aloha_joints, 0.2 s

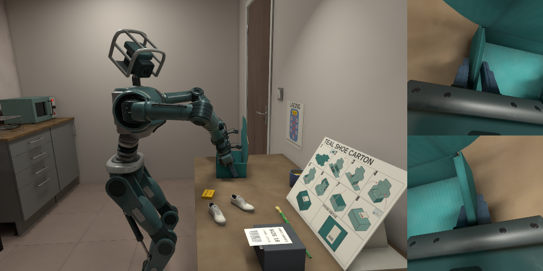R joints 91 24 -123 98 57 -56 96, 512 -113 23, 41 -4 -91, -10 -99 -1, 9. L joints 97 23 -127 95 66 -44 81, 533 90 47, 40 -10 -91, -12 -99 5, 22. Torso joints 406. Base. Camera 296 -1334 507, 5 97 -22, 100 -6 -3
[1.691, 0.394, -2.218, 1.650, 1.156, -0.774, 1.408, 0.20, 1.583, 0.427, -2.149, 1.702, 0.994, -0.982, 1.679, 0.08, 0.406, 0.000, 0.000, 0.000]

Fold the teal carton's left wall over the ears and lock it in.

[1.622, 0.379, -2.179, 1.609, 1.089, -0.846, 1.428, 0.07, 1.558, 0.420, -2.160, 1.690, 0.945, -0.969, 1.711, 0.00, 0.408, 0.000, 0.000, 0.000]
